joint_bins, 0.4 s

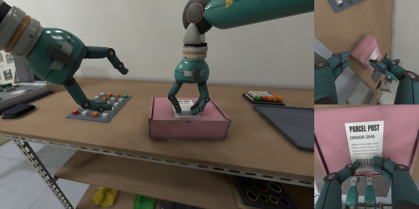R joints 86 37 -78 77 -93 80 -31, 521 -92 90, 2 0 -100, -2 -100 0, 30, tips 0 -24 146, 12 23 146, -12 23 146. L joints 66 70 -65 127 50 -44 -136, 475 108 176, 56 -50 -66, 50 -44 75, 79, tips 0 49 145, 12 -47 146, -12 -48 147. Torso joints 489. Base. Head 0 28. Camera 199 0 275, 88 0 -47, 0 -100 0

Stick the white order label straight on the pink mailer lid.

127 130 128 135 127 128 133 64 128 128 128 128 128 128 128 128 128 128 128 128 128 128 128 128 161 128 128 128 128 128 128 128 128 128 128 128 128 128 128 128
